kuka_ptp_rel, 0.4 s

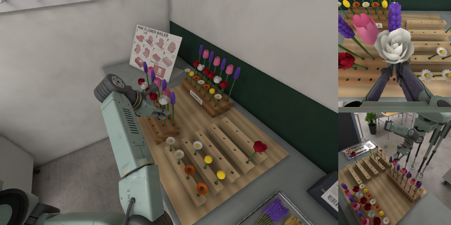R joints 39 108 -63 118 -102 98 79, 716 157 187, 65 0 -76, 0 -100 0, 5. Torso joints 591. Base. Camera 549 -227 645, 31 60 -74, 88 -47 -2

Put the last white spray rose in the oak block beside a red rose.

PTP_REL {A1 -9.03, A2 2.34, A3 -5.13, A4 -4.29, A5 -1.48, A6 -0.39, A7 4.69}
GRIP(5.2)
